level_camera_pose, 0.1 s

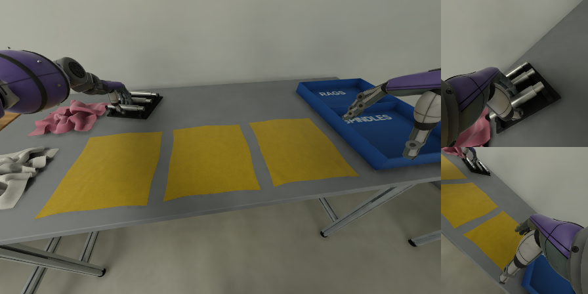R 300 196 233, 0 100 0, -34 0 94, 96, tips 15 -12 123, 21 106 124, 4 106 125, -13 107 122. L -382 344 561, 2 99 14, -12 14 -98, 35, tips 15 -22 124, 21 -71 125, 4 -72 125, -12 -72 121. Base. Head 0 46. Camera 1239, 0 72 70, 100 0 0
R575549308500600500466500594096t500500500i500500500m500500500r500500500 L404586390502599514488514402035t500500500i500500500m500500500r500500500 B500500500 E500500

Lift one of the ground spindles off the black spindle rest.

L404586390502599514488514402027t500496500i500505500m500504500r500505500 E500499
